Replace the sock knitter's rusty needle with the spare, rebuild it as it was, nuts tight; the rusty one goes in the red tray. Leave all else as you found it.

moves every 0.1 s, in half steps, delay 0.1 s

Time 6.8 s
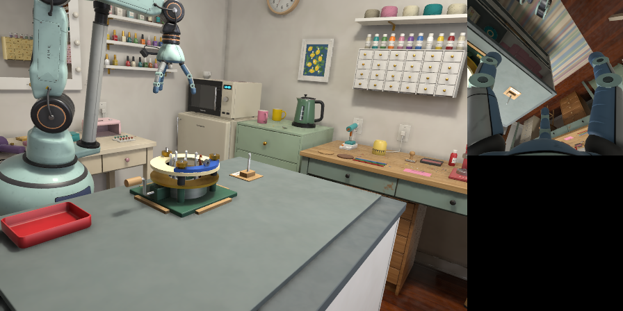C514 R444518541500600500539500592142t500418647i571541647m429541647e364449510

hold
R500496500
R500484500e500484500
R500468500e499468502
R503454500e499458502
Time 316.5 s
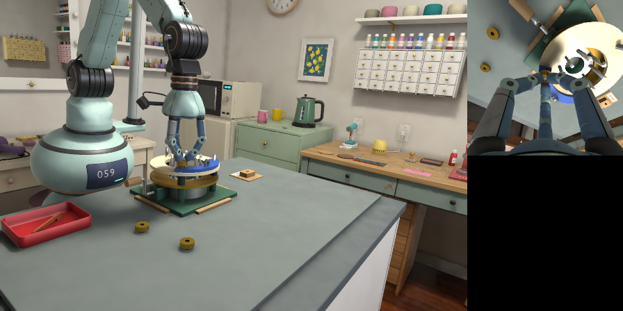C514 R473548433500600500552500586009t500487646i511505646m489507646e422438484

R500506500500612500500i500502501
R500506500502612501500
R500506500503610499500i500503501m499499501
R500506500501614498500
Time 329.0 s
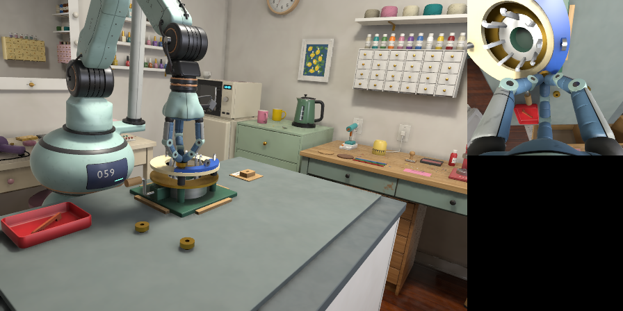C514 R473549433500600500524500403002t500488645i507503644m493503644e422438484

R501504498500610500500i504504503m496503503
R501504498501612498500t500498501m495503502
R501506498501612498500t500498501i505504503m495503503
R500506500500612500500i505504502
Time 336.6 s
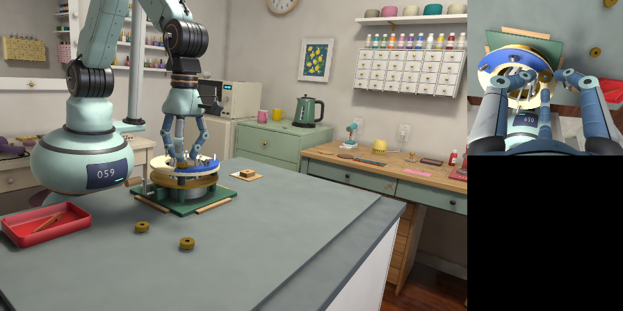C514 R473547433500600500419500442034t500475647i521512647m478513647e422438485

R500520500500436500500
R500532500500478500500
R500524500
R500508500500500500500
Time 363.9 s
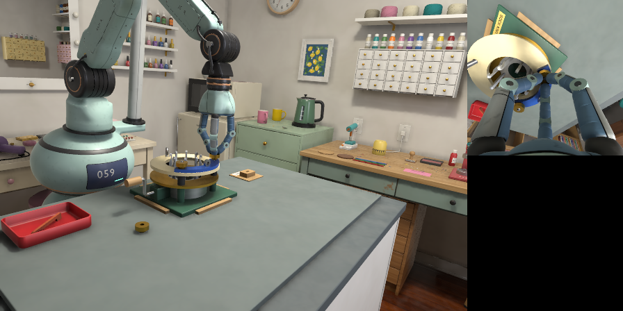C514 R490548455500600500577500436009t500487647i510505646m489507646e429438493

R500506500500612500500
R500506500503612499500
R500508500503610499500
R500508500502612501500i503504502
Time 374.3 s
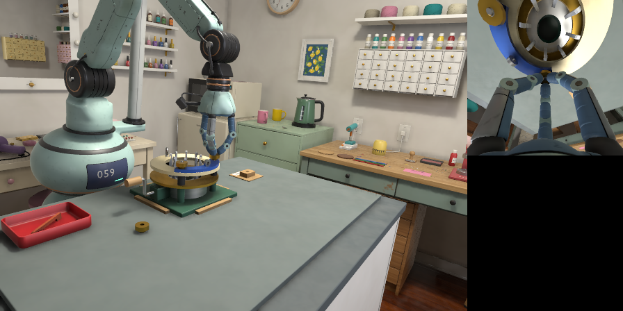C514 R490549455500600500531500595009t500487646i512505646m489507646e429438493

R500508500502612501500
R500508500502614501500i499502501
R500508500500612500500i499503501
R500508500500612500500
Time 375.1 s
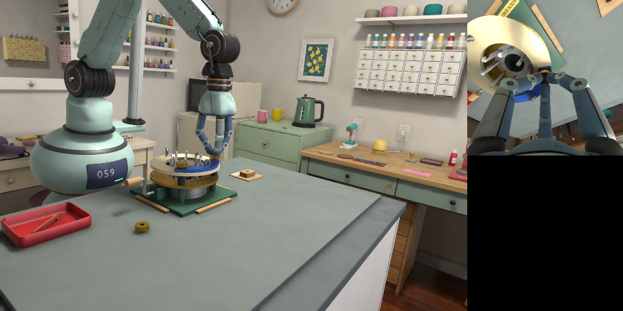C514 R491549455500600500593500462009t500486647i511505646m490506646e429438493

R500508500503612499500
R500508500503612499500t500500499i501504501
R500508500502612501500t500501499
R500506500502610501500i501504502
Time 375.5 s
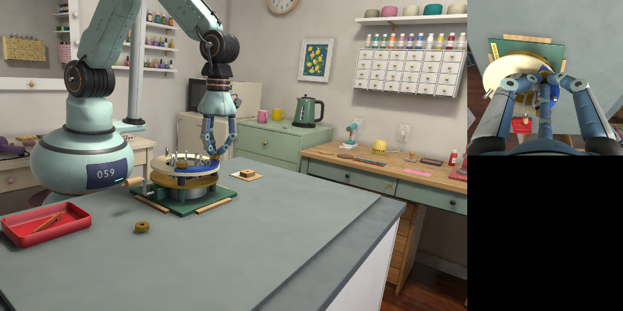C514 R490549455500600500535500406009t500486647i510507646m489506646e429438493

R500506500500610500500m498500502
R500508500500612500500i502503502
R500508500502612501500
R500508500503612499500m498500501
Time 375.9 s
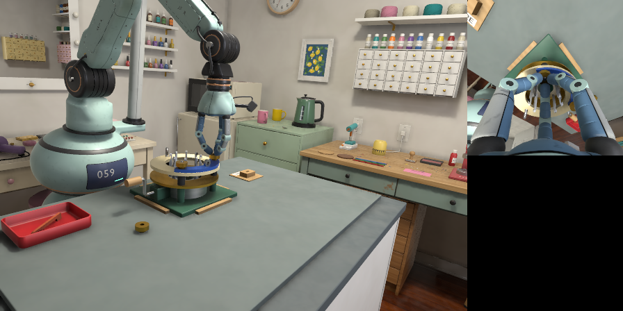C514 R490549455500600500456500410009t500487647i510507647m489506647e429438493

R500508500501612498500i503503501m497500501
R500508500500612500500
R502508501502612501500
R502508501500612500500i504502502
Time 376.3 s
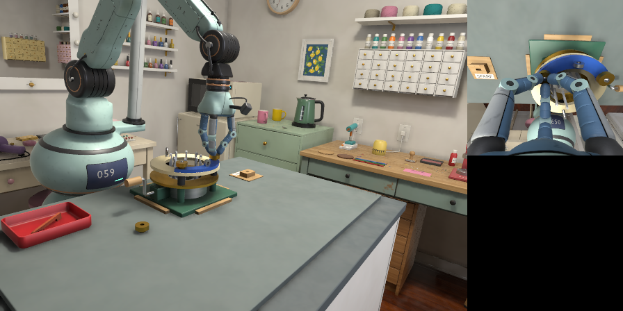C514 R490549455500600500404500472009t500487646i510508646m489507646e429438493

R500506500500604500500
R500498500500568500500t500499500i504501502m497499502
R500490500500518500500i504501502
R500490500500460500500m498499501
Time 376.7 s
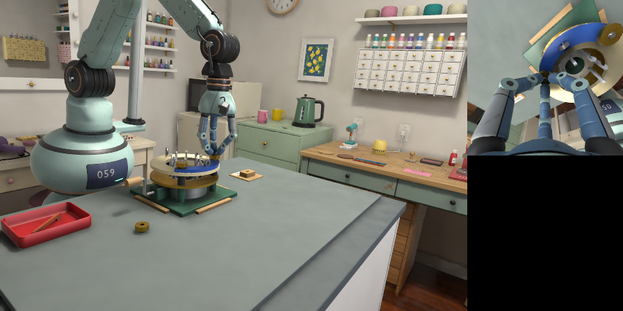C514 R490548455500600500405500530012t500487646i513508648m487507648e429438493

R500496500500414500500i499498499m501500499
R500500500500394500500i498498498m502500498
R500500500500390500500m502500499
R500500500500390500500
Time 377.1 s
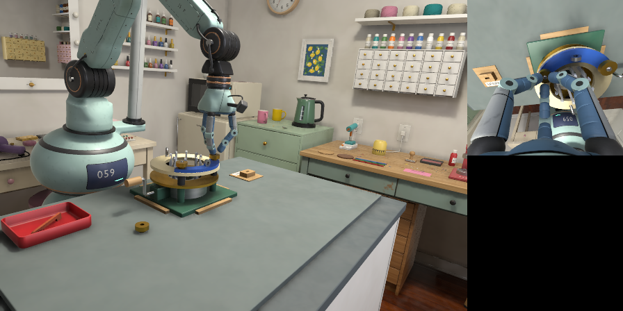C514 R490547455500600500405500469011t500487646i512507647m488506647e428438493

R500500500500388500500i499500500
R500500500500390500500
R500500500498390499500
R500500500498388499500
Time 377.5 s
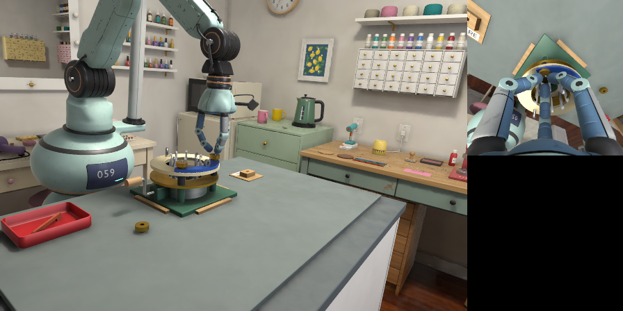C514 R490547455500600500458500409010t500487646i511507646m488506647e428438493

R500500500500390500500
R500500500499388502500
R500500500499390502500
R500500500500392500500
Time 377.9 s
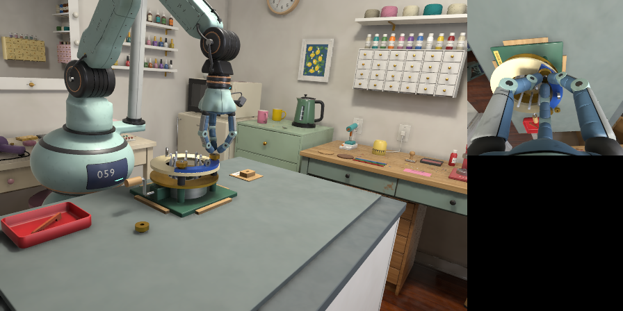C514 R490547455500600500538500407010t500487646i511507646m488506647e428438493

R500502500500388500500
R500500500500390500500
R500500500500390500500
R500500500498390499500
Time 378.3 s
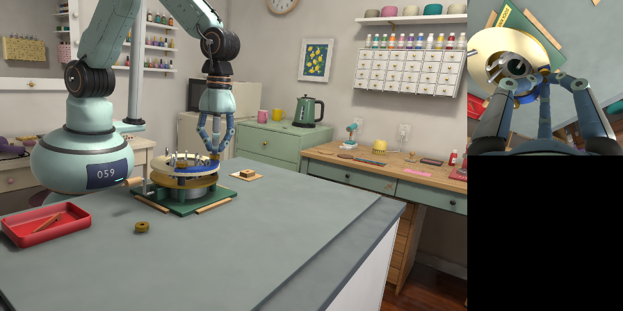C514 R490547455500600500594500465010t500487646i511507646m488506647e428438493

R500500500498390499500
R500500500499388502500
R500500500499390502500
R500500500500390500500
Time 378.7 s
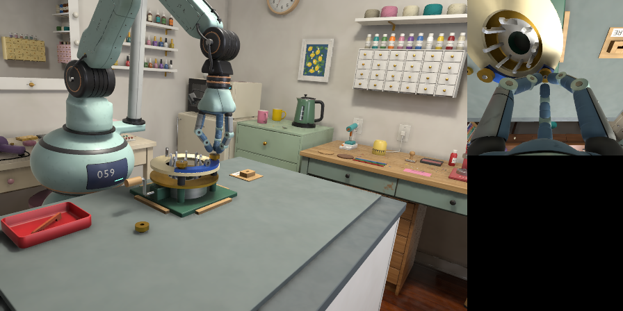C514 R490547455500600500589500545010t500487646i511507646m488506647e428438493

R500500500500392500500
R500500500498392499500
R500502500498396499500
R500510500500434500500
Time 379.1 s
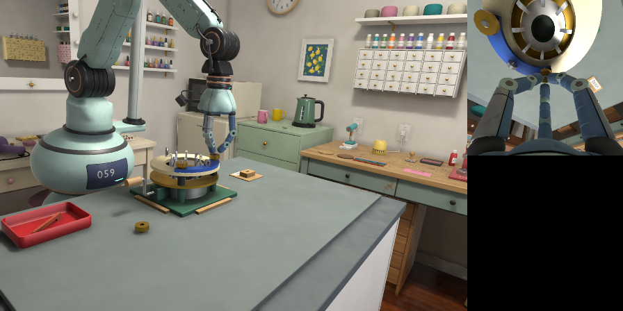C514 R490547455501600500529500596010t500487646i511507646m488506647e428438493

R500518500499484502500
R500514500500542500500
R499508502500588500500
R500508500502608501500
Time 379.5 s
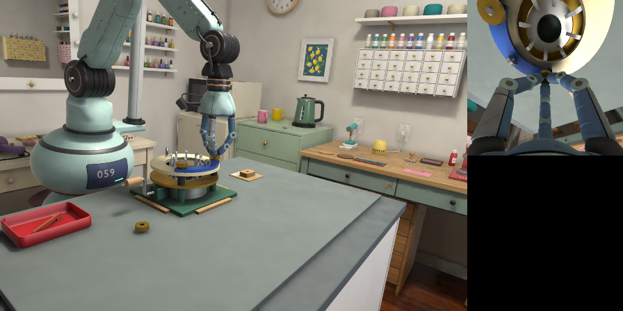C514 R490549455501600500531500595009t500487646i511505646m489506646e429438493

R500506500502612501500
R500506500500612500500i500502501
R500506500500614500500i500503501m498500501
R500506500502610501500
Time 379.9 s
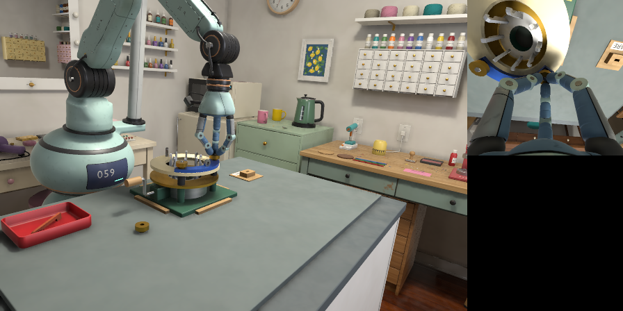C514 R491549455501600500591500542009t500487646i511505646m490507646e429438493

R498506499502612501500
R498506499502612501500
R498506499502612501500i501503502
R500506500500612500500m497499502
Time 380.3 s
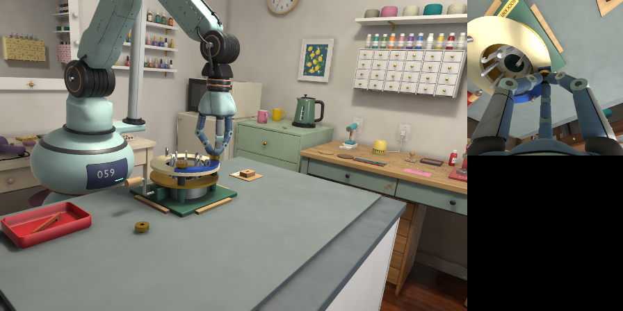C514 R491549455500600500593500463009t500487646i511506646m490507646e429438493

R500506500500614500500
R500508500502612501500i502504502m496499502
R500508500502612501500m496499501
R499508502502612501500
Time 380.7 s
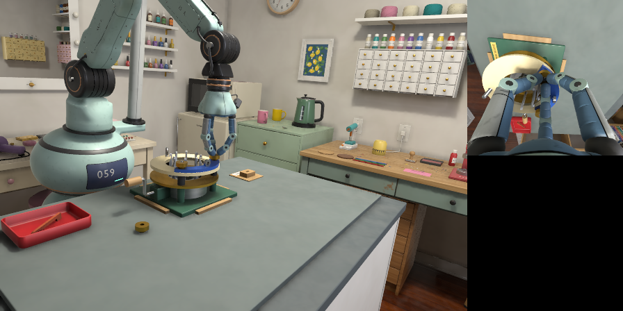C514 R491549455500600500536500407009t500487646i510506646m490507646e429439492

R499508502501614498500
R499508502501614498500i503504501
R500508500502614501500i504504502
R500508500502614501500
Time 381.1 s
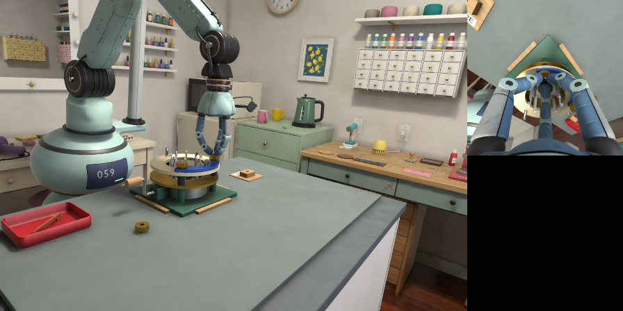C514 R490549455500600500456500410009t500487646i510507646m489507646e429438493

R500506500500612500500i504503502m496498502
R500506500500612500500
R499508502503612499500i504503502
R501508503501614498500i504502502
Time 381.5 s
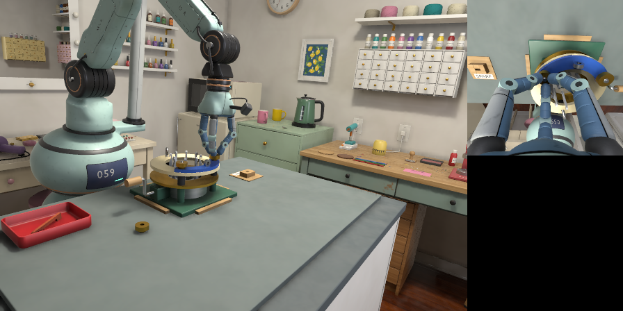C514 R490549454500600500404500471010t500487646i511507647m489507647e429439493

R502506501500606500500
R502498501502566501500
R502490501500526500500i498499499m494498502
R500490500500506500500i497498498
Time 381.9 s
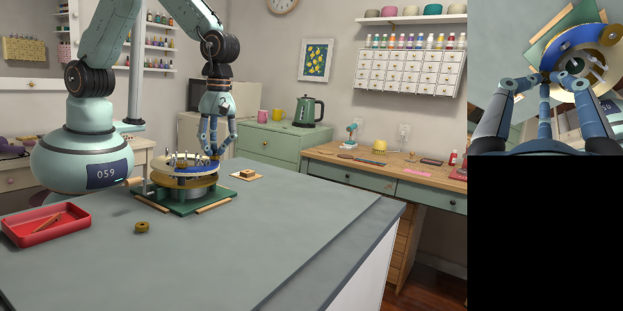C514 R490548455500600500405500530013t500487646i514509648m487505648e429439492

Rm501501499
Rm503502498
Rm503501499
R500500500500492500500t500494500i505503500m496504500
